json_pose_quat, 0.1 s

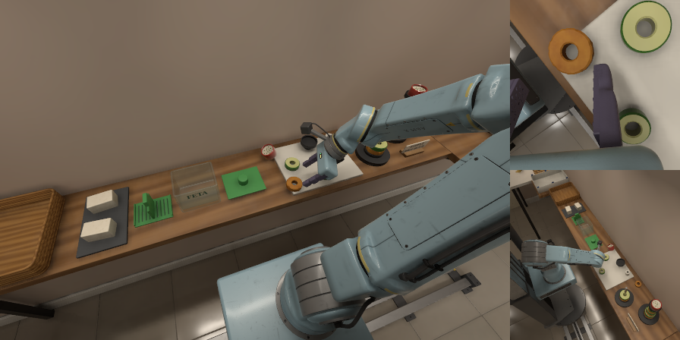R 358 -118 83, 26 51 -82, 89 -45 0, 60. Base. Camera 12 160 573, 60 -20 -78, -32 -95 0
{"arm": {"position": [0.358, -0.118, 0.083], "rotation": [0.156, -0.811, -0.501, -0.258], "gripper": 0.060}, "base": [0.000, 0.000, 0.000]}

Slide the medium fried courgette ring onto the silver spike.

{"arm": {"position": [0.368, -0.096, 0.077], "rotation": [0.160, -0.804, -0.512, -0.256]}}
